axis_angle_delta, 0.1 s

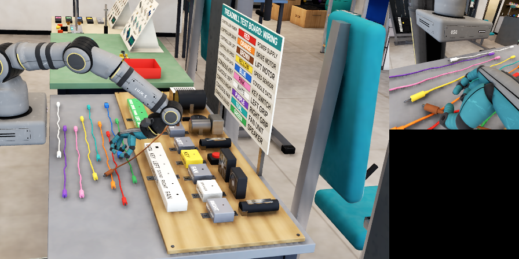R 385 -184 854, -48 -34 -81, -58 81 0, 10, tips 14 23 91, 14 56 92, 6 36 62. Base. Camera 219 -1596 1542, 26 89 -38, 97 -25 7

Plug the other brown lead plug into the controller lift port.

position: -0.1 -0.1 -0.1; rotation: -0.03 -0.06 -1.00 1.0; gripper: 1.0; thumb: 0.0 0.0 0.0; index: 0.0 0.0 0.0; middle: 0.0 0.0 0.0
base: 0.0 0.0 0.0
